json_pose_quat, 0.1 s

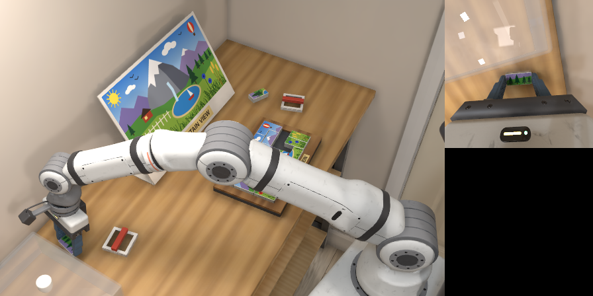R 674 397 25, 1 14 -99, 100 -5 0, 55. Base. Camera -88 724 1136, 45 -52 -73, -75 -66 0
{"arm": {"position": [0.674, 0.397, 0.025], "rotation": [0.047, -0.722, -0.688, -0.052], "gripper": 0.055}, "base": [0.000, 0.000, 0.000]}

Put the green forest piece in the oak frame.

{"arm": {"position": [0.673, 0.394, 0.045], "rotation": [0.047, -0.725, -0.685, -0.052], "gripper": 0.050}}
